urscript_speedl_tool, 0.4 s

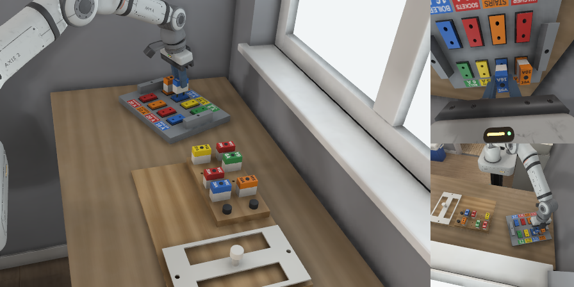R -61 692 1328, 15 98 12, -64 0 77, 23. Camera 776, 4 57 82, 100 -7 0

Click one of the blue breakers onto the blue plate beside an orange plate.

speedl(in_tool([0.013, 0.000, 0.069, 0.00, 0.00, 0.00]), a=5)
rq_move(255)
